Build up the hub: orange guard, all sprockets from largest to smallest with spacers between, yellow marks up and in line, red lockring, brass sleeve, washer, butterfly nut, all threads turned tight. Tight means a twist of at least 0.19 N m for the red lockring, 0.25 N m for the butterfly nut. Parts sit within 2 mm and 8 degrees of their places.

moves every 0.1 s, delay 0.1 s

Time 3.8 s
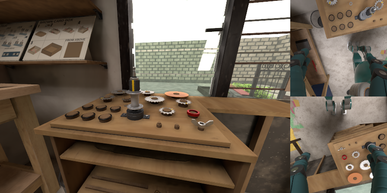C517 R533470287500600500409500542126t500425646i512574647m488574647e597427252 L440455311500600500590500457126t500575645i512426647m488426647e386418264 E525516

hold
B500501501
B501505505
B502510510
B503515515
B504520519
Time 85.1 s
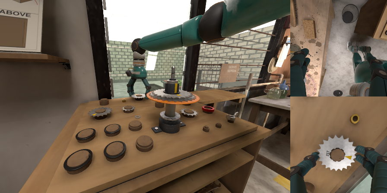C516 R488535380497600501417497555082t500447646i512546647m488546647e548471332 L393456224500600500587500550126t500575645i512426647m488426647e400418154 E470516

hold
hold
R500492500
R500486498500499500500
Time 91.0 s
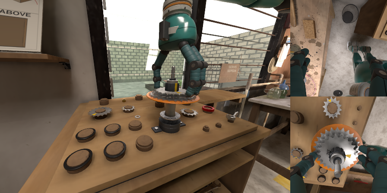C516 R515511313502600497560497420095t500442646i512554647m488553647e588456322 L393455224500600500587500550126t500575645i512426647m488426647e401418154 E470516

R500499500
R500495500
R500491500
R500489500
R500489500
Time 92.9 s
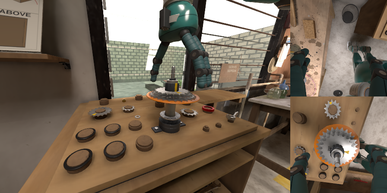C516 R515507313502600497560497420126t500425645i512574647m488574647e587454322 L393455224500600500587500550126t500575645i512426647m488426647e401418154 E470516

R478501497501495500500t500512500e476502512
R466501495501493501500t500510499i500490499m500490499
R454500493501490501500t500507499i500490499m500490499
R448501492500489501500t500505500i500489500m500489500
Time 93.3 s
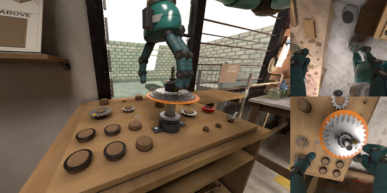C516 R504507311502600498566497425102t500440645i512559647m488559647e578456326 L393456224500600500587500550126t500575645i512426647m488426647e400418154 E470516

R453503493501490501500t500505500i500488500m500488500
R462509494501491501500t500506500i500488497m500488497
R472521496501491501500t500508500i500488493m500488492e472512504
R479534497501490501500t500508500i500487486m500487486e478516502
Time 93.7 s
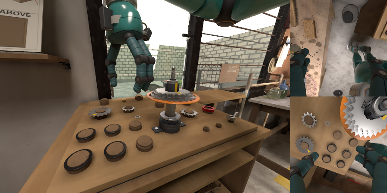C516 R485510309501600499577499436080t500447645i512544645m488544645e556460332 L393456224500600500587500550126t500575645i512426647m488426647e401418154 E470516

R482541497500490501500t500509498i500489487m500490488
R482542497500490501500t500509494i500496493m500496493
R487534498501492501500t500509491i500498497m500498497
R491522498501495501500t500511487
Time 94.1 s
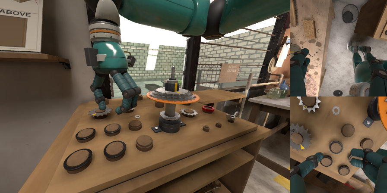C516 R477527308501600500586499448057t500458642i512532632m488532632e547469333 L393455224500600500587500550126t500575645i512426647m488426647e401418154 E470516

R496511499t500508495
Rt500502503i500497499m500497499
R500500500t500497502i500500499m500499500
Rt500501495
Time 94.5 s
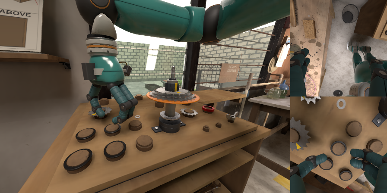C516 R475531307500600500587500451047t500466636i512530631m488530630e545472332 L393455224500600500587500550126t500575645i512426647m488426647e401418154 E470516

Rt500501497i500499500m500499500
Rt500500497i500501500m500501500
R501504501500501500500t500501498
R501510502500503500500t500501497
R501515502500504500500
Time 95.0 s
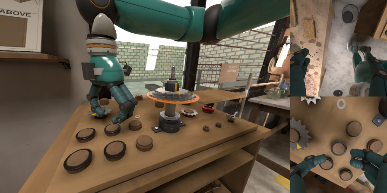C516 R475531307500600500587500450047t500467631i512531630m488530631e545473332 L393455224500600500587500550126t500575645i512426647m488426647e401418154 E470516

R501515501500504500500
R501514501500503500500
R501512501
R501509500
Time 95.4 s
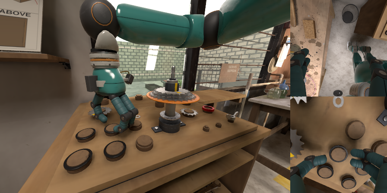C516 R475538308500600500584500445046t500468629i512531630m488531631e546476332 L393455224500600500587500550126t500575645i512426647m488426647e401418154 E470516

R500504500
hold
Rt500502500i500498500m500498500
Rt500501500i500499500
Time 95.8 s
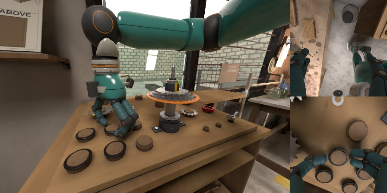C516 R476540308500600500584500445045t500468629i512530630m488530631e546477332 L393455224500600500587500550126t500575645i512426647m488426647e400418154 E470516

Rt500502500i500498500
hold
Rt500505500i500496500m500496500
Rt500511500i500489500m500489500
Rt500502499i500499500m500499499
Rt500501499i500500499m500499499
Rt500501498
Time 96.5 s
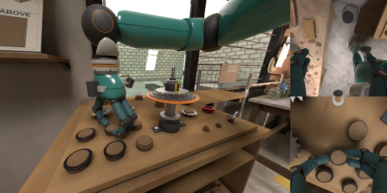C516 R476540308500600500584500445035t500474630i512525631m488525631e546477332 L393455224500600500587500550126t500575645i512426647m488426647e401418154 E470516

Rt500503499i500498499m500498499
hold
R500499500m500498500
R500497500
R500494500m500498500
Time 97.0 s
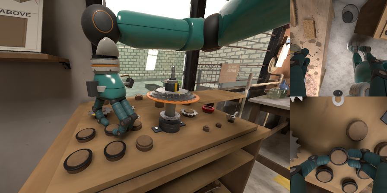C516 R476539308500600500584500445035t500474629i512526630m488525630e546477332 L393455224500600500587500550126t500575645i512426647m488426647e401418154 E470516

R500492500t500503499i500498500m500497499
R500490500t500504499i500497500
R500489500m500497499
R500491500t500504499i500496499m500496499
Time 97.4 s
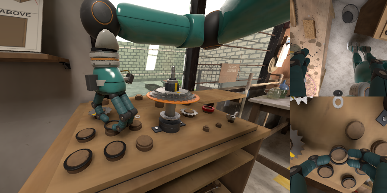C516 R476536308500600500584500445034t500474629i512526630m488525630e546476332 L393455224500600500587500550126t500575645i512426647m488426647e400418154 E470516

R500494500t500505498
Rt500506498i500495499m500495499
hold
Rt500507497i500495498m500494498
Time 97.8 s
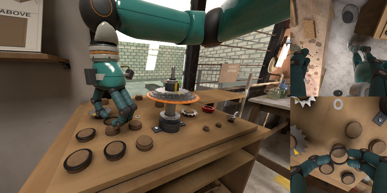C516 R476534308500600500584500445034t500474630i512525630m488525630e546474332 L393455224500600500587500550126t500575645i512426647m488426647e400418154 E470516

R500500500
R501499500500501500500
R506491501500505499500
R513480502501509499500
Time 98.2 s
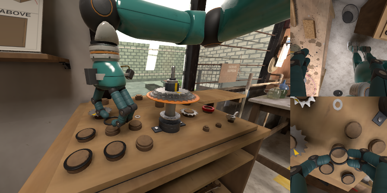C516 R476533308501600500583500444034t500474630i512525630m488524630e546474332 L393455224500600500587500550126t500575645i512426647m488426647e401418154 E470516

R522466503502514498500e518475501
R530456505502519497500e523468499
R534449506502523496500e526465496
R537445506503524496500
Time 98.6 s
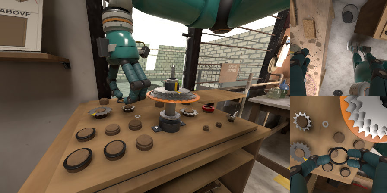C516 R487517310504600503568499426034t500474630i512525630m488524630e553464333 L393455224500600500587500550126t500575645i512426647m488426647e401418154 E470516

R539446506503525496500
R541453506503524497500
R540469506504521497500
R538489505503517497500
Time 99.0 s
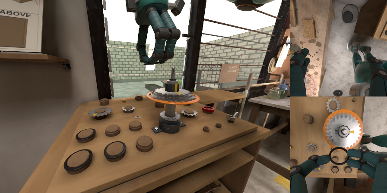C516 R504496312509599506538502407034t500474630i512525630m488524630e567451329 L393456224500600500587500550126t500575645i512426647m488426647e400418154 E470516

R528510504502512498500
R517524503501507499500
R507528502
R502525500
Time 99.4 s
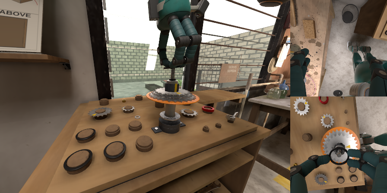C516 R514502314512599507523504403034t500474630i512525630m488524630e579451325 L393456224500600500587500550126t500575645i512426647m488426647e400418154 E470516

R500515500
R500505500
hold
hold
R499501500
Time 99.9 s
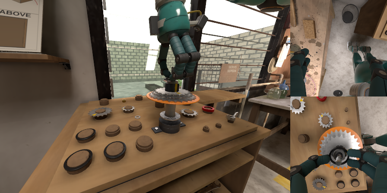C516 R514507314513599507523504403034t500474630i512525630m488524630e580454325 L393456224500600500587500550126t500575645i512426647m488426647e400418153 E470516

R499503500
R499505500500500501500
R499504500e502499500
R500503500e501498500
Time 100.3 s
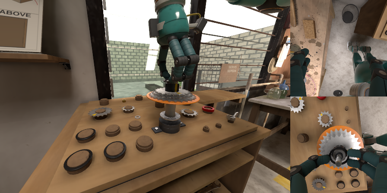C516 R514509314512599507523504403034t500474630i512525630m488524630e580454325 L393456224500600500587500550126t500575645i512426647m488426647e401418153 E470516

Re501499499
R501501500
R502501500
R502501500500500501500
